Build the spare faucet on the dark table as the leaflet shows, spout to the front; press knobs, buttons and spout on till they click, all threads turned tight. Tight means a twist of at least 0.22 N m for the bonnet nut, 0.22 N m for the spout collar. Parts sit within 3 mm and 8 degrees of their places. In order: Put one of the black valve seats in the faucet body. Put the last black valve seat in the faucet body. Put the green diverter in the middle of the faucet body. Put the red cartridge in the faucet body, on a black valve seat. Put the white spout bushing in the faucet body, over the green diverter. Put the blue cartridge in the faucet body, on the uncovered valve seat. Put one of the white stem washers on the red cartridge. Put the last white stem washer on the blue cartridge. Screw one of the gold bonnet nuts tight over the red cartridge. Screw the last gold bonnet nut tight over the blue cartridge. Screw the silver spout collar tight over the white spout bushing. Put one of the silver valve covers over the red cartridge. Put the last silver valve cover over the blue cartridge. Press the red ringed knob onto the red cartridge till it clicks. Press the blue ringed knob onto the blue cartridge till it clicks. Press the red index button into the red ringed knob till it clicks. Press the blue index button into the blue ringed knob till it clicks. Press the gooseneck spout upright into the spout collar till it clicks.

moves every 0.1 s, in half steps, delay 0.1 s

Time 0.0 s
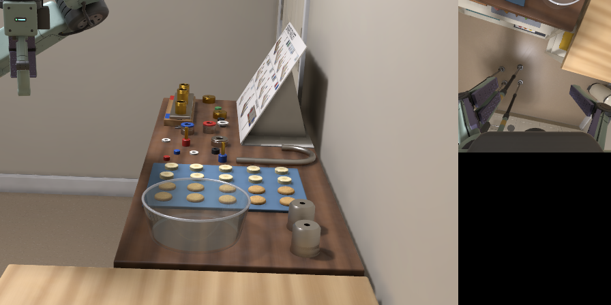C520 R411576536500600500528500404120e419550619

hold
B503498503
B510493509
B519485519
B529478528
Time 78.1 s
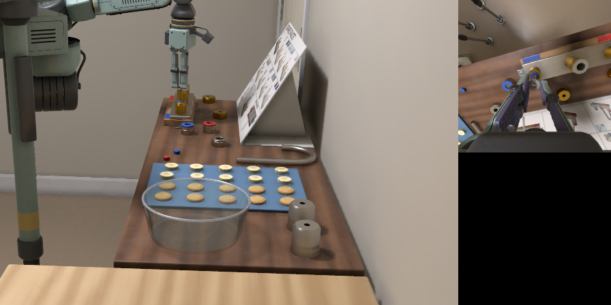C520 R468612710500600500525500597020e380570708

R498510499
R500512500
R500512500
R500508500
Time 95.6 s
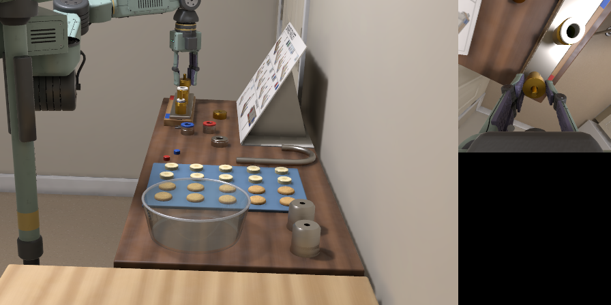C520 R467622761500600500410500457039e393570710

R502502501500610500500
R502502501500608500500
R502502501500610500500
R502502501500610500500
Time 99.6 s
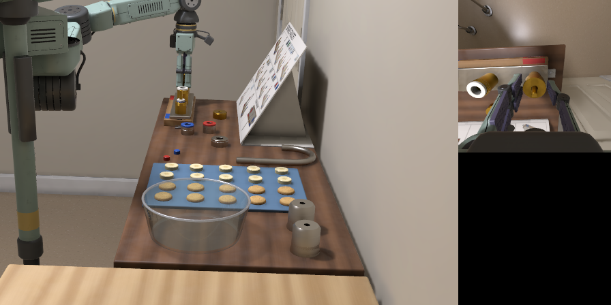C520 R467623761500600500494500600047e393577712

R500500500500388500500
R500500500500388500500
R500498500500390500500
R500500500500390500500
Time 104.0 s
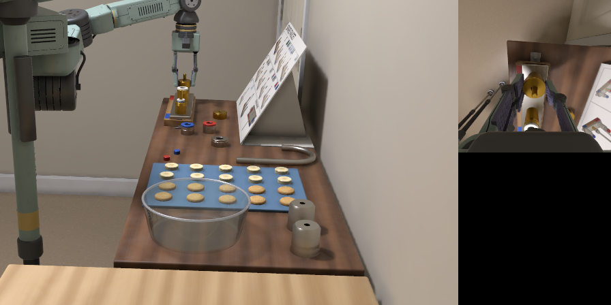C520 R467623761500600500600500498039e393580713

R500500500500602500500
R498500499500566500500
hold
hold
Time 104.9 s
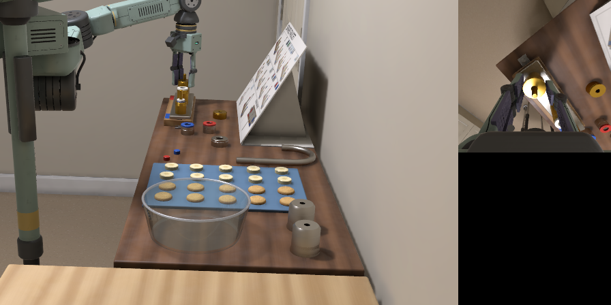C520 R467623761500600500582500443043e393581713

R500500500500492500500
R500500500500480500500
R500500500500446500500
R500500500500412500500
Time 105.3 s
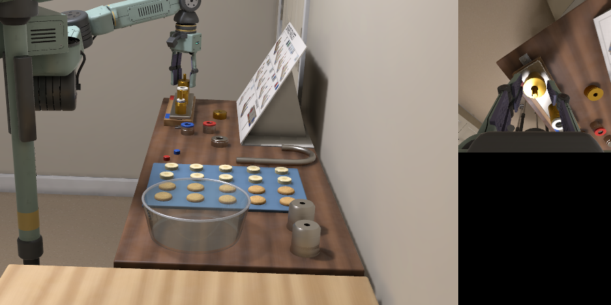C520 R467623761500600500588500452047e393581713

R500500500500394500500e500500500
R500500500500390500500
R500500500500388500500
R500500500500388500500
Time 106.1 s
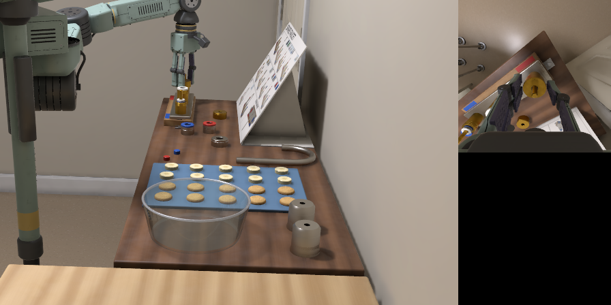C520 R467623761500600500550500587047e393579713

R500500500500390500500
R500500500500388500500
R500500500500388500500
R500500500500386500500
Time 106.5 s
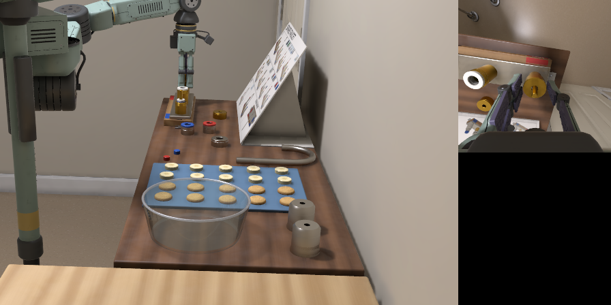C520 R467623761500600500474500597047e393577712

R500500500500390500500
R500500500500388500500
R500500500500388500500
R500498500500388500500
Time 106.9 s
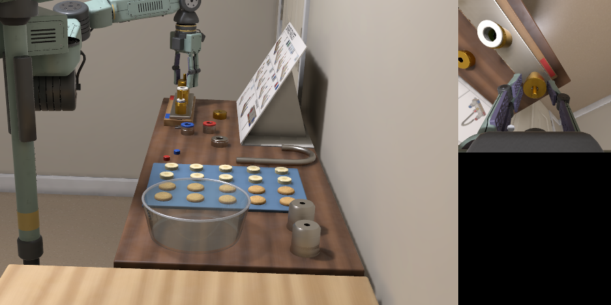C520 R467623761500600500413500549047e393575711

R500500500500388500500
R500500500500388500500e501494498
R500500500500390500500
R499500502500388500500
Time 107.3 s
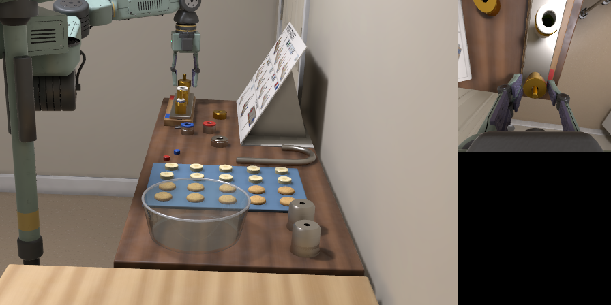C520 R467623761500600500404500473047e393572711

R500500500500388500500
R500500500500388500500
R500500500500388500500
R500500500500396500482
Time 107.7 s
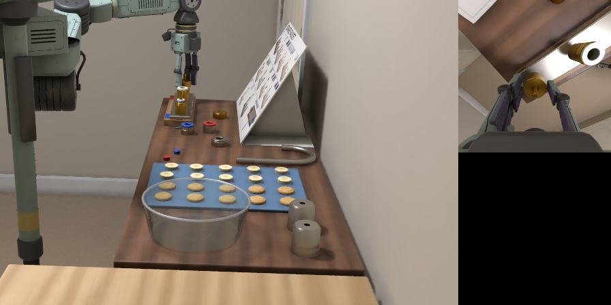C520 R467623761500600500452500412047e393570710

R500500500500432500500
hold
R500498500500498500500
R500500500500506500500
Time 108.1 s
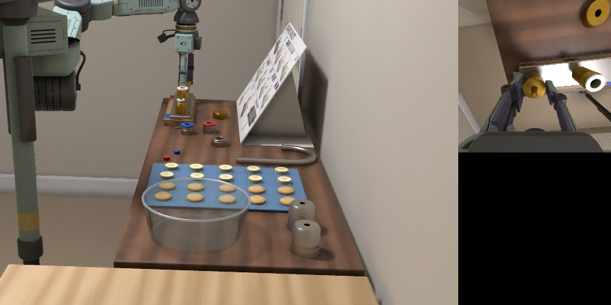C520 R467623761500600500490500401039e393568709

R500500500500520500500
R500502500500538500500
R500502500500566500500
R500502500500592500500
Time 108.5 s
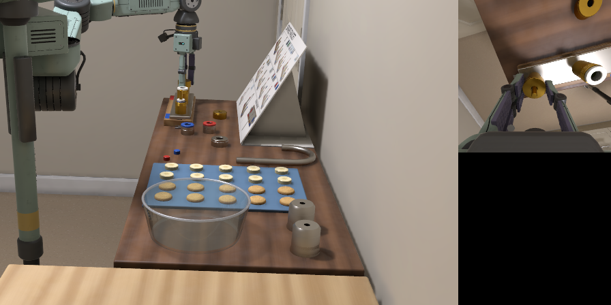C520 R467623761500600500477500403039e393568709

R499502502500606500500
R499502502500608500500
R500502500500610500500
R500502500500610500500
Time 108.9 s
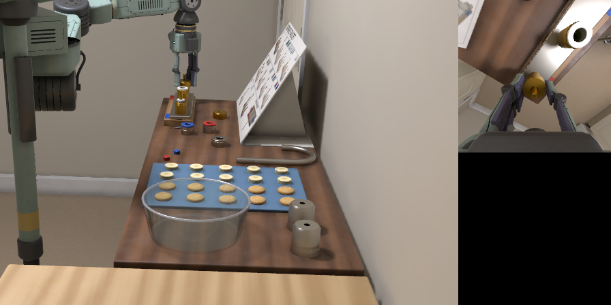C520 R467623761500600500414500450039e393571710

R502502501500608500500
R502502501500610500500
R502502501500612500500
R502502501500610500500
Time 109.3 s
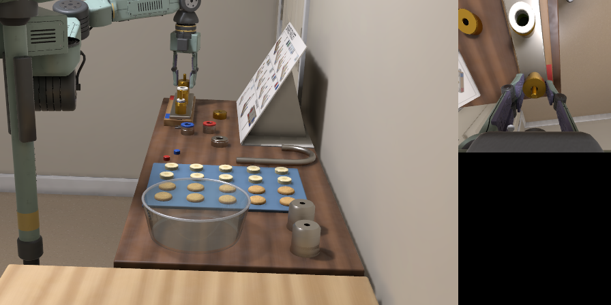C520 R467623761500600500403500524039e393574711

R502502501500610500500
R502502501500610500500
R502502501500612500500
R500500500500612500500
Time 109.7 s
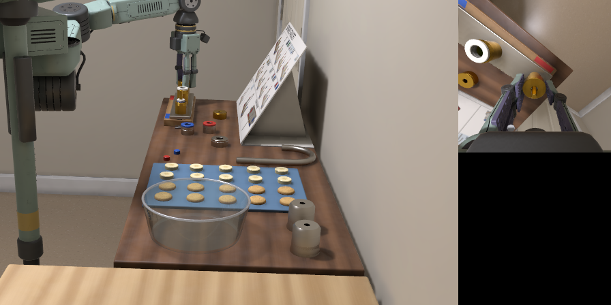C520 R467624761500600500448500585039e392576712

R500500500500608500500
R501500498500610500500
R501500498500610500500
R501500498500612500500
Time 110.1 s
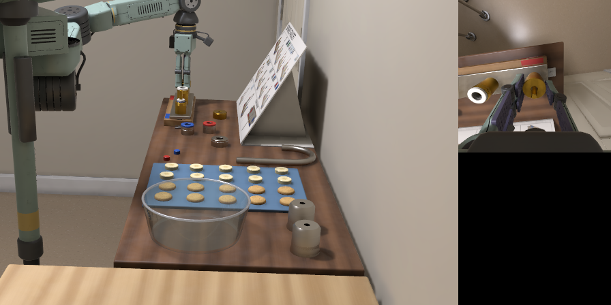C520 R467624761500600500523500597039e393578712

R501500498500608500500
R501500498500610500500
R500500500500610500500
R500500500500608500500
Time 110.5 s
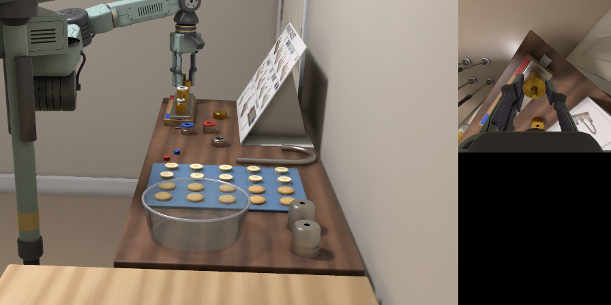C520 R467624761500600500585500553039e393579713

R500500500500610500500
R500500500500610500500
R500500500500610500500
R500500500500604500500
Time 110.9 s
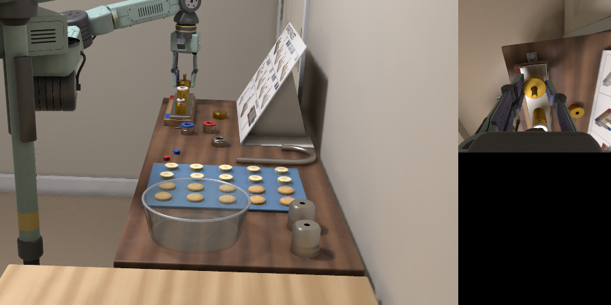C520 R467624761500600500598500479039e393581713

R500500500500566500500
R500500500500528500500
hold
hold
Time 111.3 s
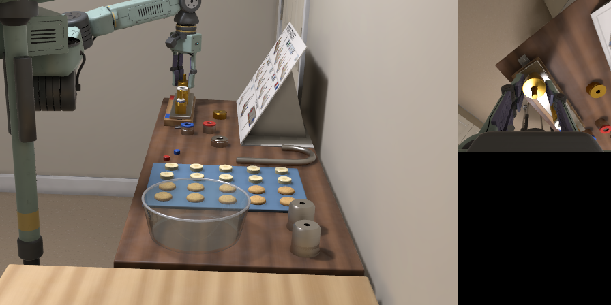C520 R467624761500600500582500443039e393581713

R500500500500498500510
R500500500500496500508
R500500500500492500500
R500500500500480500500
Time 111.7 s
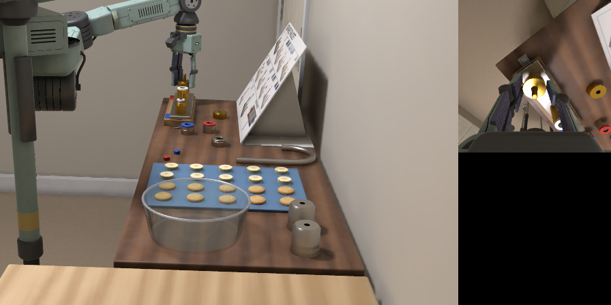C520 R467624761500600500583500444047e393581713

R500500500500446500500
R500500500500412500500
R500500500500392500500
R500500500500388500500
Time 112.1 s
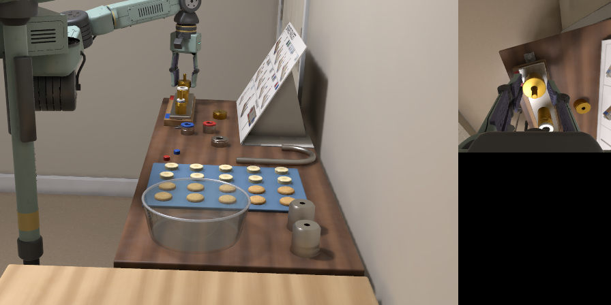C520 R467624761500600500599500486047e393581713

R500500500500390500500
R498500499500388500500e496498499
R498500499500390500500
R500500500500390500500
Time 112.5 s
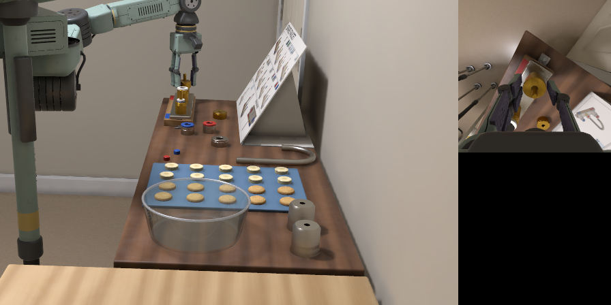C520 R467624761500600500580500560047e393580713

R500498500500388500500
R500498500500390500500
R500500500500390500500
R500500500500388500500
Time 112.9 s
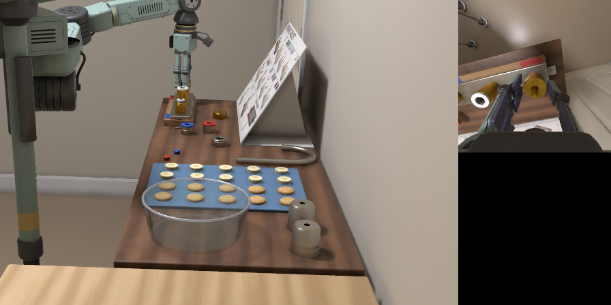C520 R467623761500600500513500599047e393578712

R500500500500388500500
R500500500500390500500
R500500500500388500500
R499500502500388500500
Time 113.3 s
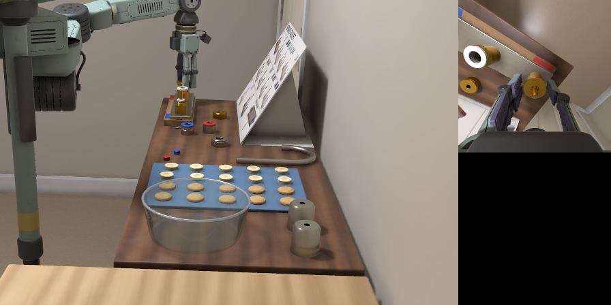C520 R467624761500600500439500579047e393576712

R500500500500390500500e502498501
R500500500500388500500
R500500500500388500500
R500500500500386500500
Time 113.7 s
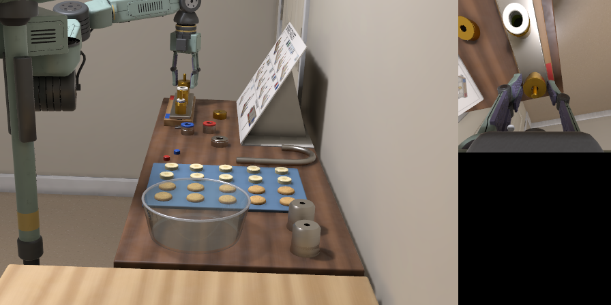C520 R467624761500600500401500512047e393575711

R500500500500388500500
R500500500500388500500
R500500500500388500500
R500500500500388500500
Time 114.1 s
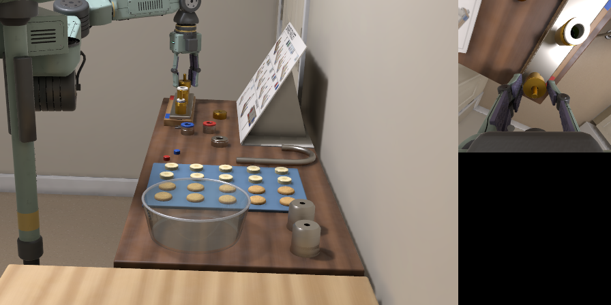C520 R467624761500600500422500438047e393572711

R500500500500388500500
R500500500500396500482
R500498500500434500500
R500500500
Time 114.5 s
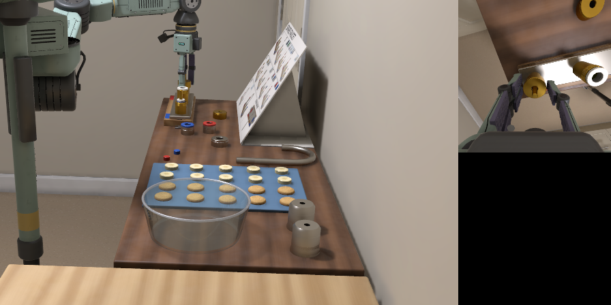C520 R467624761500600500485500401045e393569710

hold
R502500501500506500500
R500502500500518500500
R500504500500536500500
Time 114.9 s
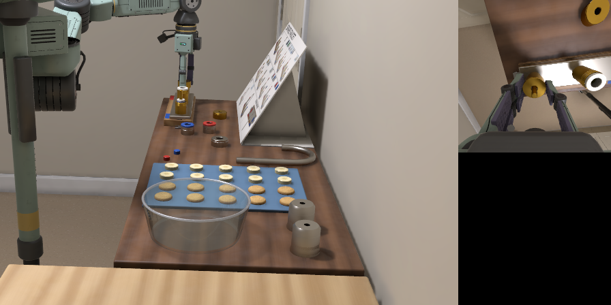C520 R467624761500600500487500401039e393568709

R500504500500566500500
R500504500500594500500
R502504501500608500500
R502504501500612500500
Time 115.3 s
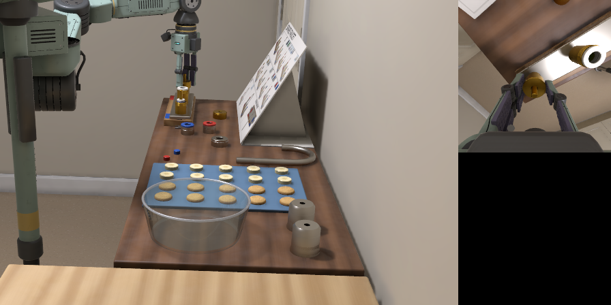C520 R467624761500600500440500420039e393570710

R502504501500610500500
R500504500500612500500
R500504500500610500500
R500504500500614500500
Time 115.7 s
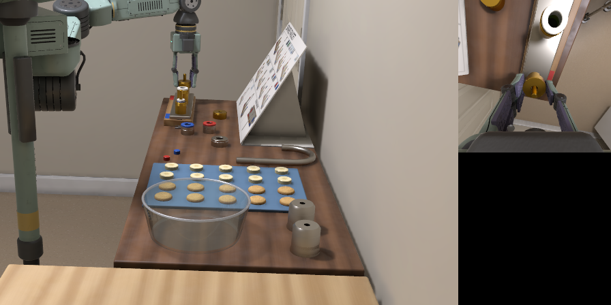C520 R467624761500600500401500485039e393573711

R502504501500610500500
R502502501500610500500
R500502500500610500500
R500502500500614500500
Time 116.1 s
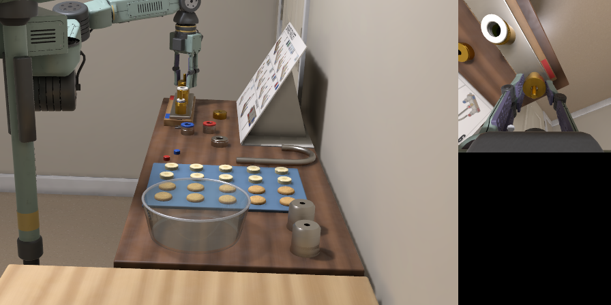C520 R467624761500600500419500559039e392575712

R500502500500610500500
R501502498500608500500
R501502498500608500500
R501502498500612500500
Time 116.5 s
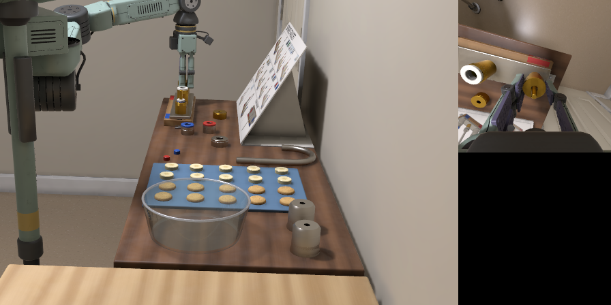C520 R467624761500600500474500597039e392577712

R500502500500610500500
R500502500500608500500
R500502500500608500500
R500502500500610500500
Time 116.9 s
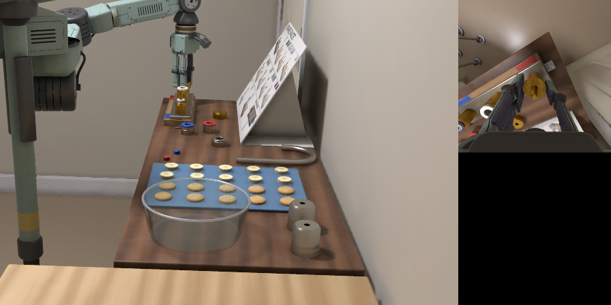C520 R467624761500600500558500582039e393579713

R500502500502610501500
R500502500502610501500
R500502500500610500500
R500502500500610500500
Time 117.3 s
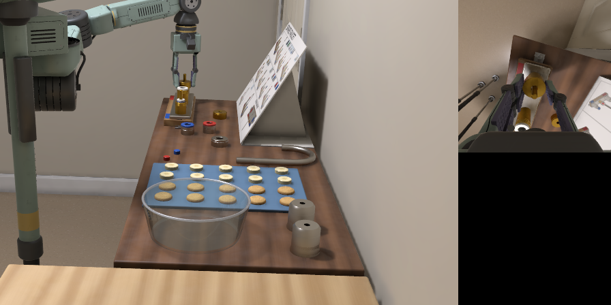C520 R467624761500600500598500519039e393580713

R499502502500614500500
R498500499500608500500
R499500502502570501500
hold
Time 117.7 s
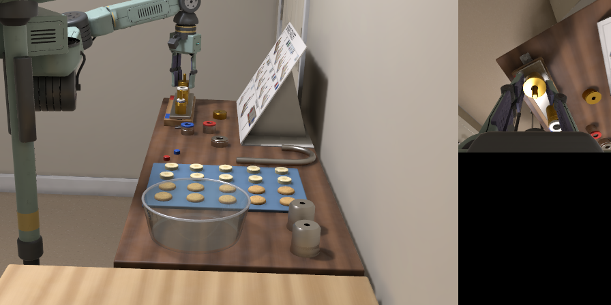C520 R467624761500600500586499449040e393582713

R500500500500510500500
R498500499500504500500
R498500499500504500514
hold
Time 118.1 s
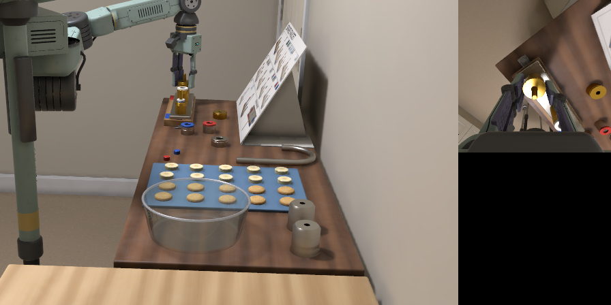C520 R467624761500600500583500444039e393582713

hold
hold
hold
hold
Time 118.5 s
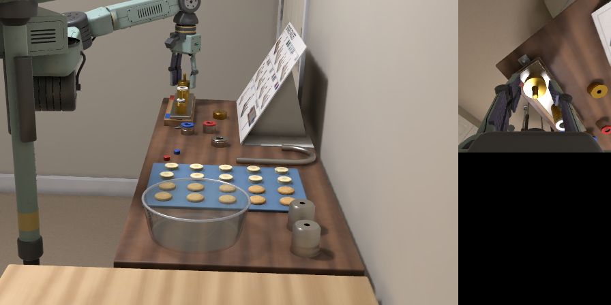C520 R467624761500600500582500443053e393582713

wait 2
R500480500
R500456500
R503434499500498500500
R506430494500492500503
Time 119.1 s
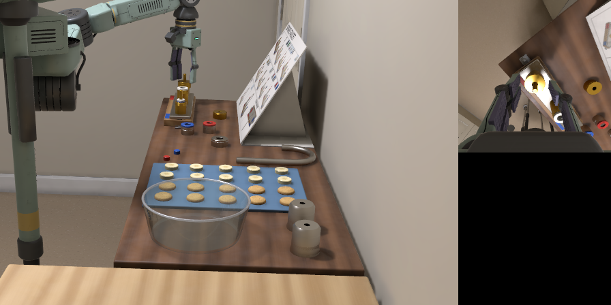C520 R467618761500600500582500443053e393580713

R517442481500472500500
R529466466500448500500
R548494447500426500500e515472493
R559514434500410500500e515474493
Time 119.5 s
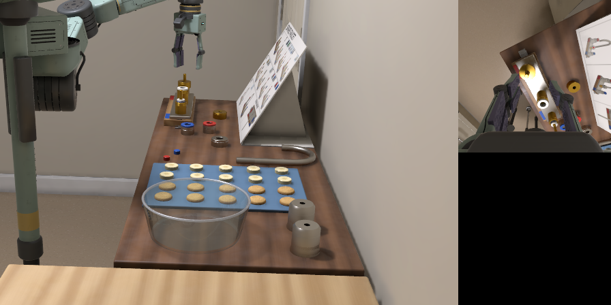C520 R471608756500600500594500466056e397573711

R564528427500402500500
R564538427498400499500
R566544428498400499500
R563546431498404499500
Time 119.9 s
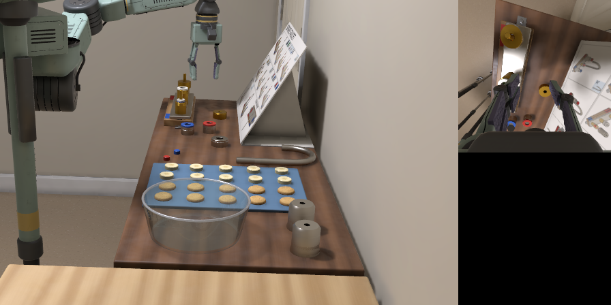C520 R484614742500600500594500533056e401570710

R555544439500424500500e533514503
R545542450501448498500e524520504
R528538469501474498500
R510528489
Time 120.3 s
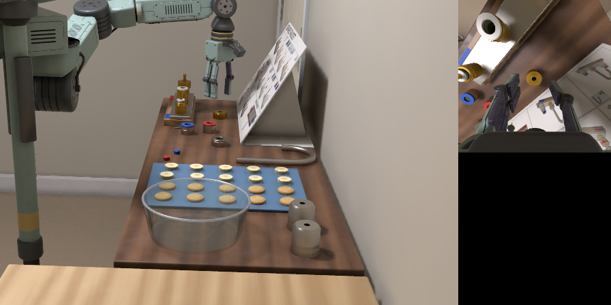C520 R495623730500600501568500573056e407572711

R501516496498498499500
hold
hold
hold
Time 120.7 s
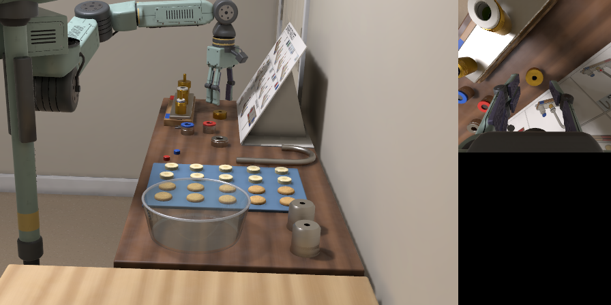C520 R496626729500600500567500574056e408574711

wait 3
R500514500
R500530500
R499544502
R499546502
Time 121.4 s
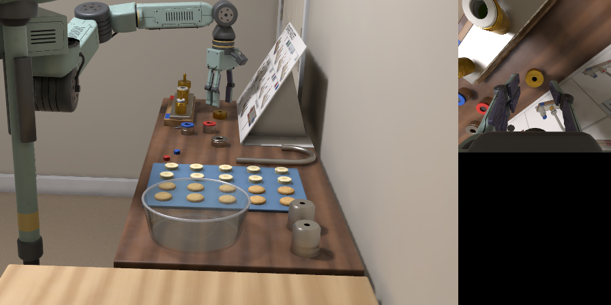C520 R496629729500600500567500574056e407575711

R498540499
R498528499
R500512500
hold
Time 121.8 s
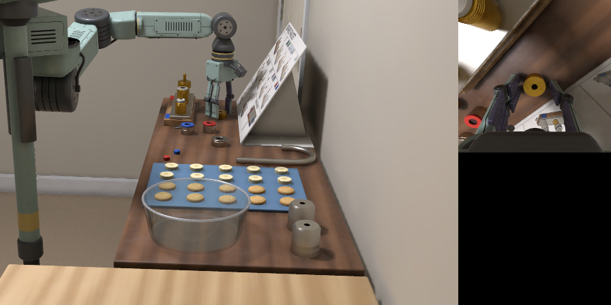C520 R495637729500600500567500574056e407579712

R500500500
R500500500500500500473
hold
hold
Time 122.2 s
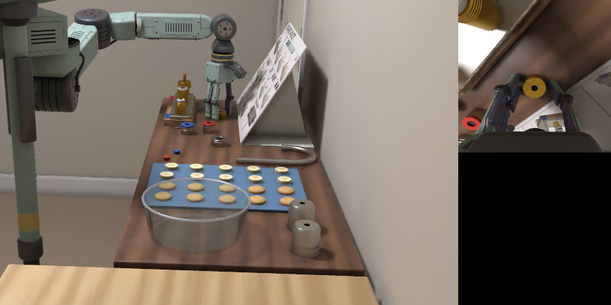C520 R496637729500600500567500574054e407579712

hold
hold
hold
hold
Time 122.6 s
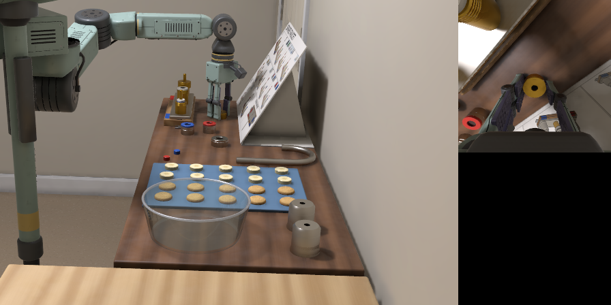C520 R496637729500600500567500574039e407579712

hold
hold
hold
R500486500
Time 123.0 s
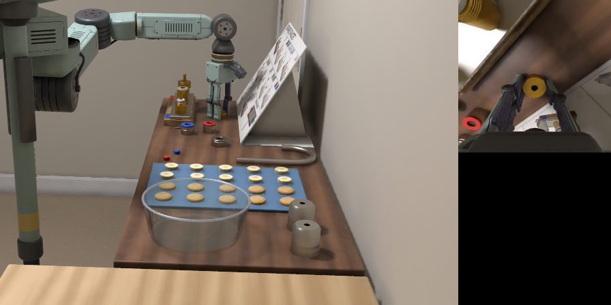C520 R496637729500600500567500574039e407579712

R498472499500496500500
R496462499500486500500
R494462498500472500500
R493464495500456500500
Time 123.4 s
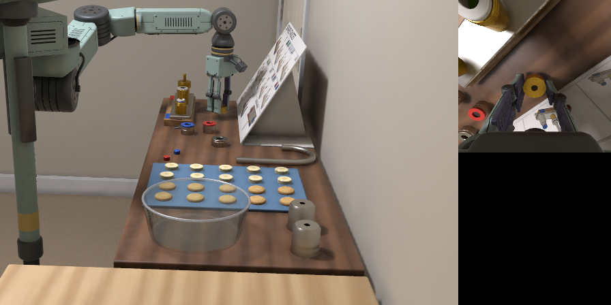C520 R495632729500600500562500578039e406577712

R490466492500442500500
R486468491500426500500
R484470490500412500500
R483472488500404500500
